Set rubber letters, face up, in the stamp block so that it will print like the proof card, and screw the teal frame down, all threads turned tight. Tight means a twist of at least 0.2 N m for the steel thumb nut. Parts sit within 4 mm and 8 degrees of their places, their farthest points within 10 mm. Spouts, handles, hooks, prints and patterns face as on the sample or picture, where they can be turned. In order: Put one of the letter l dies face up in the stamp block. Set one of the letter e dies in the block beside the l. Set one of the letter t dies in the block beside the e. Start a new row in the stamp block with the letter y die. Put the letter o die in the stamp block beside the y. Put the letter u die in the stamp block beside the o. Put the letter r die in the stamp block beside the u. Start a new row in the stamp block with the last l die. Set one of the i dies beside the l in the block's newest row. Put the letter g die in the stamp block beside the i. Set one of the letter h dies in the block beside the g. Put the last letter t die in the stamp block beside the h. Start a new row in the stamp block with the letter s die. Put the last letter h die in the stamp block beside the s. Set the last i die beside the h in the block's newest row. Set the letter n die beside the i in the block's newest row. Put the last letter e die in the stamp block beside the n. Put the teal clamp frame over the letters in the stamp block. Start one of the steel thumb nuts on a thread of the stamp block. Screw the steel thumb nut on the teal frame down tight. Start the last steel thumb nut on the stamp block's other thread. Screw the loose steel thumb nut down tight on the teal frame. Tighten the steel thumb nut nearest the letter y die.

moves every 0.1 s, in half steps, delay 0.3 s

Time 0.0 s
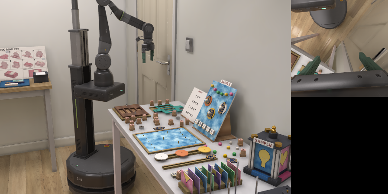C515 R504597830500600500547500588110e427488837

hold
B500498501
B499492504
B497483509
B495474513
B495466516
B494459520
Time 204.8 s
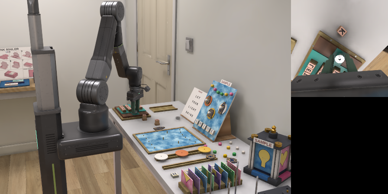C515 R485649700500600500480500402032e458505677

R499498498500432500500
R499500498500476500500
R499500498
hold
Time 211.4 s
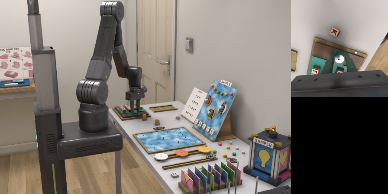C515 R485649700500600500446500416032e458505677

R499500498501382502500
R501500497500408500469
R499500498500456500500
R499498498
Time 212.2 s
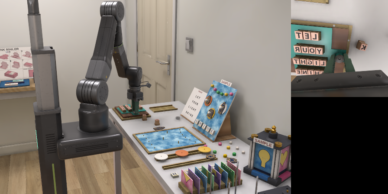C515 R484649700500600500550500413024e458505677

hold
R500498496500550500500
R500498496500600500500
R500498496500618500500
R500498496500620500500
R500498496500620500500
R500498496500620500500
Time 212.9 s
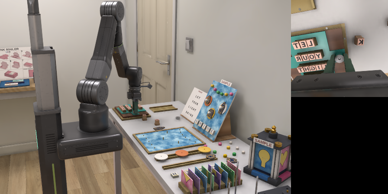C515 R484649700500600500494500400024e458505677

R500498496500622500500
R500498496498622501500
R500498496498620501500
R500498496498620501500
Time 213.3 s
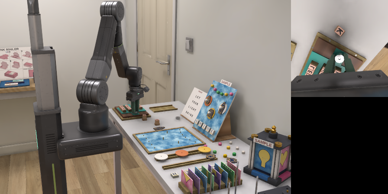C515 R484649700500600500419500442024e458505677

R500498496500622500500
R502498495500622500500
R502498495498620501500
R502498495498620501500
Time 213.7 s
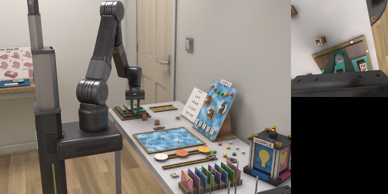C515 R484649700500600500401500516024e458505677

R502498495500622500500
R502498495500622500500
R502498495500620500500
R502498495500620500500
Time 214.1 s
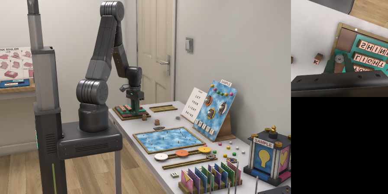C515 R484649700500600500462500592024e458505677

R502498495498622501500
R502498495498622501500
R502498495497620499500
R502500495497620499500
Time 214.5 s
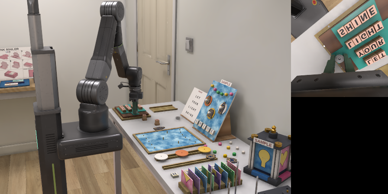C515 R484649700499600500548500588024e458505677

R502500495500620500500
R502500495500612500500
R502500495498572501500
hold
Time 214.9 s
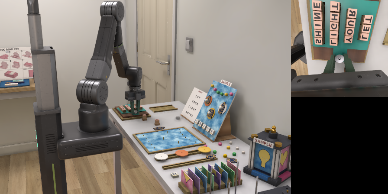C515 R484649700500600500596500528024e458505677

hold
hold
R502498495500502500510
R502498495500502500508
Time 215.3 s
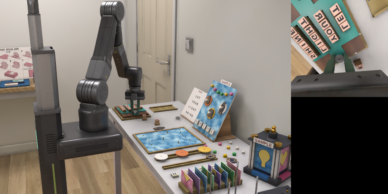C515 R484649700500600501599501487024e458505677

hold
hold
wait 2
R499500498499474498500
R499500498500428500500
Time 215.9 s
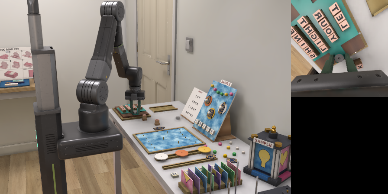C515 R485649700499600501599501486032e458505677

R499500498500394500500
R499500498500384500500
R499498498500382500500
R500498500500382500500
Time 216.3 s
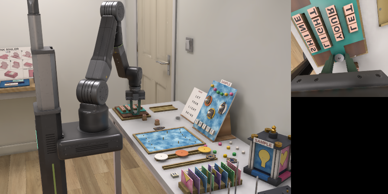C515 R485649700500600500590500543032e458505677

R501498497500382500500
R501500497500382500500
R499500498501382502500
R499498498501382502500
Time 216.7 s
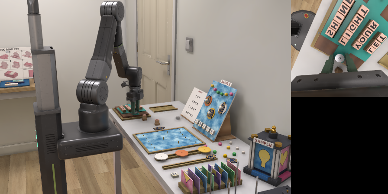C515 R484649700500600500533500594032e458505677

R499498498500382500500
R501498497500382500500
R501500497500382500500
R499500498500382500500
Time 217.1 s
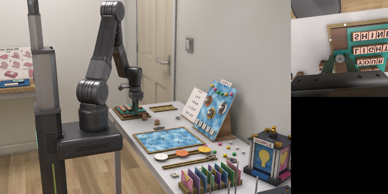C515 R484649700500600500438500579032e458505677

R499500498500382500500
R499498498500382500500
R499498498500382500500
R499498498500382500500
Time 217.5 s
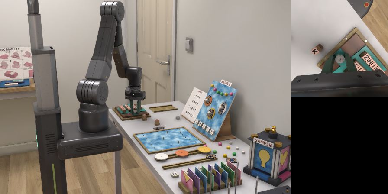C515 R484649700500600499401500512032e458505677

R502500499500382500500
R502500499500382500500
R499498498501382502500
R499498498501382502500
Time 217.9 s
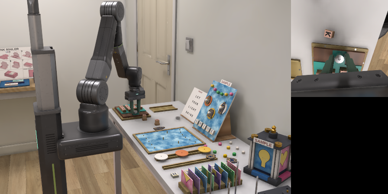C515 R484649700500600499429500430032e458505677

R501498497502382499500
R501500497502382499500
R499500498500408500469
R499500498500456500500
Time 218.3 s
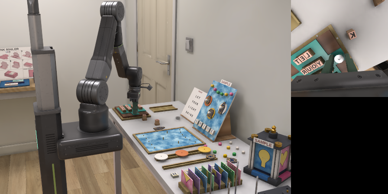C515 R485649700500600500510500401032e458505677

R499498498
hold
hold
hold
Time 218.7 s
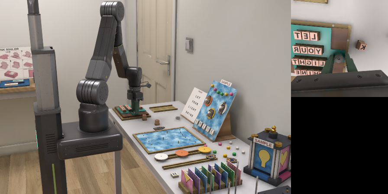C515 R484649700500600500550500413024e458505677

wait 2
R500500496500550500500
R500500496500598500500
R500500496500616500500
R500500496500620500500
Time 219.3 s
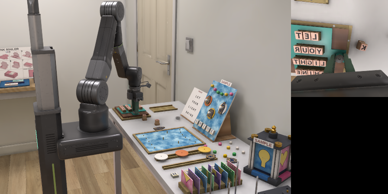C515 R484649700500600500537500407024e458505677

R500500496500620500500
R500500496500620500500
R500500496500620500500
R500500496500620500500
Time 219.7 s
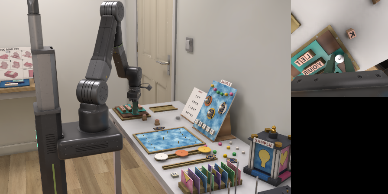C515 R484649700500600500452500412024e458505677

R500500496500620500500
R500500496500620500500
R500500496500622500500
R501500497500622500500
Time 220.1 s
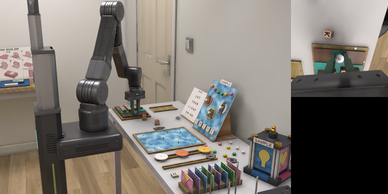C515 R484649700500600500404500472024e458505677

R503500496500620500500
R503500496500620500500
R503500496500620500500
R503500496500620500500
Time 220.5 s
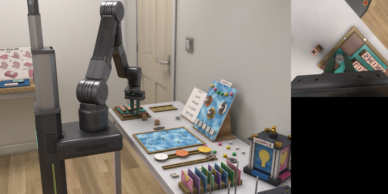C515 R484649700500600500418500558024e458505677

R503500496500620500500
R502500495500622500500
R502500495500622500500
R502500495500620500500
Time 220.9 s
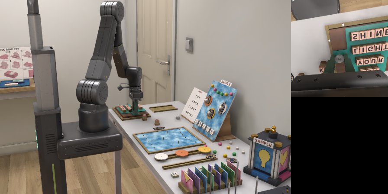C515 R484649700500600500494500600024e458505677

R502500495500620500500
R502500495498620501500
R502500495498620501500
R502500495497610499500
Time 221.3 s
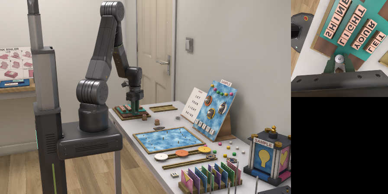C515 R484649700499600500574500567024e458505677

R502500495497568499500
R502500495500526500500
hold
hold
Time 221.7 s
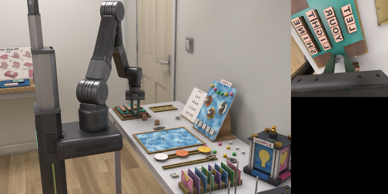C515 R484649700500600500600500492024e458505677

R502500495497502499510
R502500495498502501508
R502500495500500500500
hold
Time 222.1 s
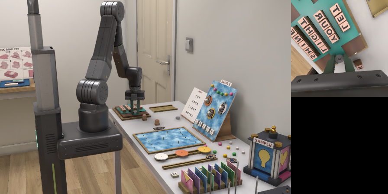C515 R484649700500600500599500487024e458505677

hold
hold
R499498498500494500500
R499498498500464500500
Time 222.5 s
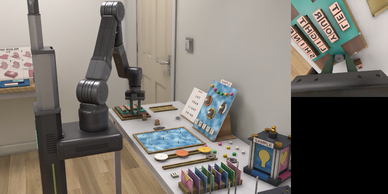C515 R485649700500600500599500487032e458505677

R499498498500428500500
R499500498500402500500
R499500498500388500500
R501500497500384500500
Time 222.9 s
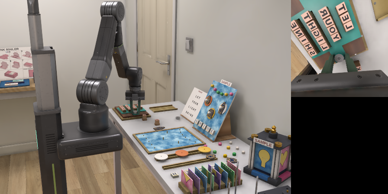C515 R484649700500600500599500515032e458505677

R501498497501382502500
R499498498501382502500
R499498498500382500500
R499500498500382500500
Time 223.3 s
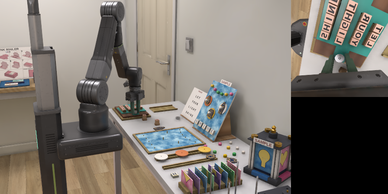C515 R484649700499600500543500590032e458505677

R501500497500382500500
R501498497500382500500
R499498498500382500500
R499500498500382500500
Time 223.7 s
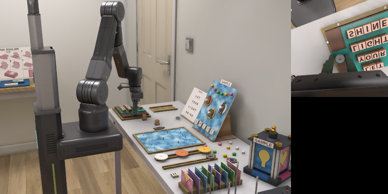C515 R484649700500600499466501594032e458505677

R499500498501384502500
R499498498501394502500
R501498497500412500469
R501500497500448500500
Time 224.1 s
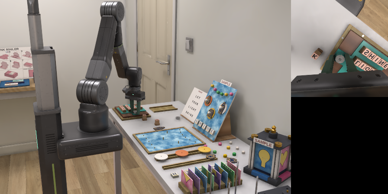C515 R484649700500600499406500533032e458505677

R499500498500482500500
hold
hold
hold
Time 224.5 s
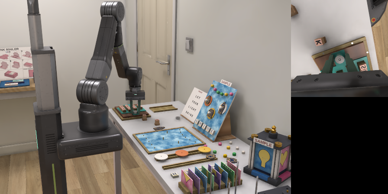C515 R484649700500600499400500491025e458505677

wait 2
R502498499502536499500
R502498499502572499500
R502498499500596500500
R502498499500612500500
R502498499499620498500
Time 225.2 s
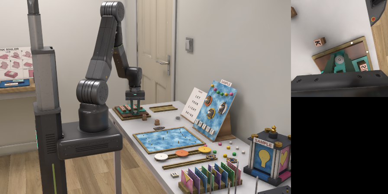C515 R484649700500600500402500517025e458505677

R504498498499620498500
R504498498499618498500
R504498495499618498500
R504498495499620498500
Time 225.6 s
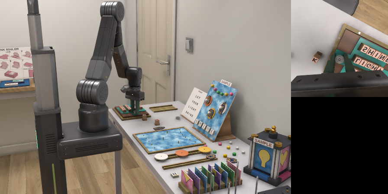C515 R484649700499600500440500580024e458505677

R504498495499620498500
R504498495499620498500
R503498494497620499500
R505500493497620499500
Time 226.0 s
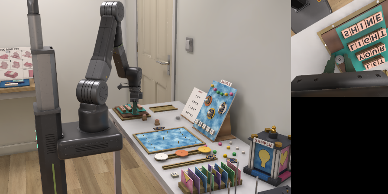C515 R484649700499600500536500593024e458505677

R504500491497618499500
R502500492497604499500
R502500490498586501500
R502500490498552501500
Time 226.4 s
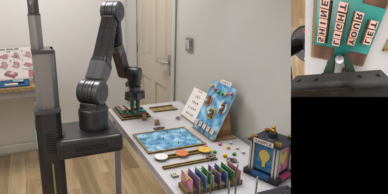C515 R484649701499600501591500541024e458505677

hold
hold
hold
R502498490497500499510
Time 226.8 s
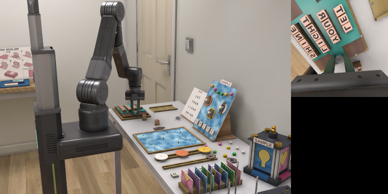C515 R484650701500600501600501491024e458505677

R502498490497500499509
hold
hold
hold
hold
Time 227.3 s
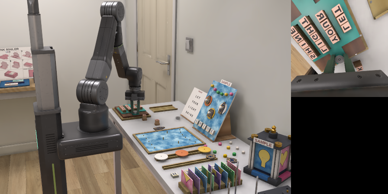C515 R484650701500600501600500490024e458505677

R497498499
R499494498
R499484498
R499472498
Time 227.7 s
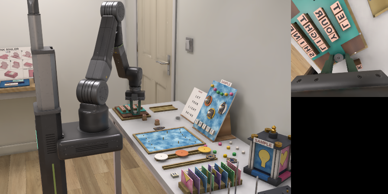C515 R485649700500600500600500490033e458505677

R504466498500496500500
R510464497500486500500
R522472495500468500503
R539482493500446500500
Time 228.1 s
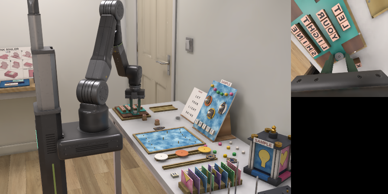C515 R484645700500600500600500491033e456502672

R553492489500426500500
R562498489500410500500
R567502489500402500500
R569504488500402500500
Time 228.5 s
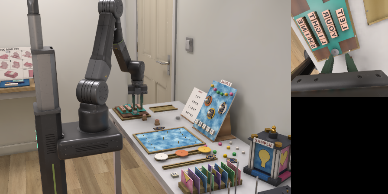C515 R493640699500600500595500530036e459500668

R569502488500402500500
R568502486500400500500
R566502487500400500500
R567502489500400500500
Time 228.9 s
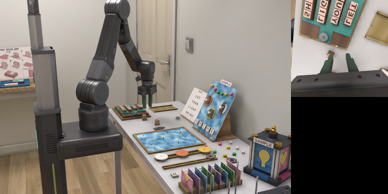C515 R506641697499600500558500581036e468503668

R569502488501400497500
R569502488501402497500
R567502489500402500500
R567500489500400500500
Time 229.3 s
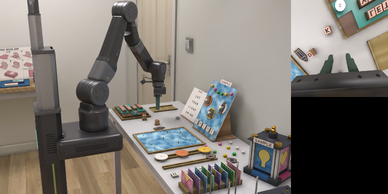C515 R523641694500600500477500597036e477506668

R564502488500404500500
R560506488500410500500
R550512491502426499500
R533518494501448497500
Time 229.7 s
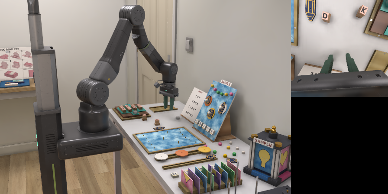C515 R538642692499600500418500557036e486511667

R518520495499470498500
R505516497500488500500
R502510499
hold
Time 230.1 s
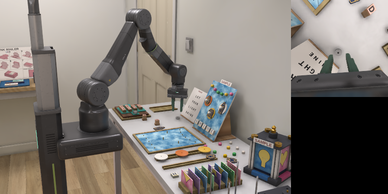C515 R546646691500600500402500518036e492515668

hold
hold
hold
R497498499
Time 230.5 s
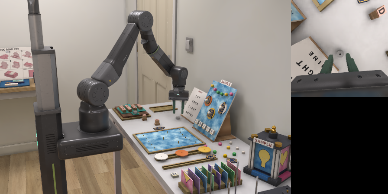C515 R546647691500600500402500517036e493516669

hold
R497498499
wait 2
R498502501
R498508501
R498518501
R498526501500498500500
R498528501
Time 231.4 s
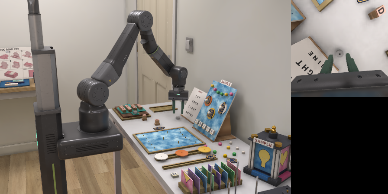C515 R546648691500600500402500517036e493516669

R500526500
R499520498
R499512498
hold
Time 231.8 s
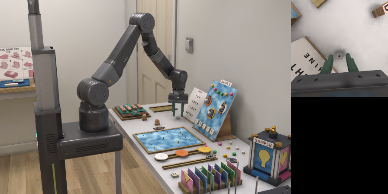C515 R546654692499600500401500517036e496520672

hold
R497498499500500500465
hold
hold
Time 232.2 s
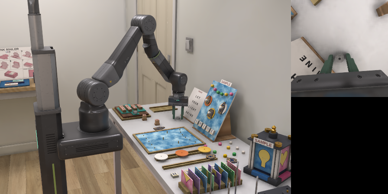C515 R546656692500600500401500517036e497521672

hold
hold
hold
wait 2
R499490498
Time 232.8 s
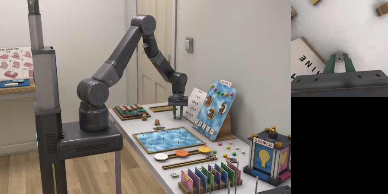C515 R546656692499600500401500517025e497521673

R499478498
R499458498
R496444500500496500500
R481444510500480500500
R464452522500462500500
R444468535500438500500
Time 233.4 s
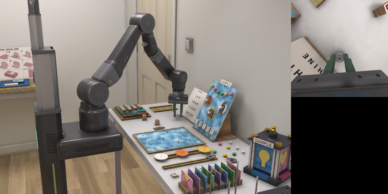C515 R546648692500600500401500515025e493516670

R425484542500418500500
R414494551500406500500
R411498554500402500500
R411498554501400502500
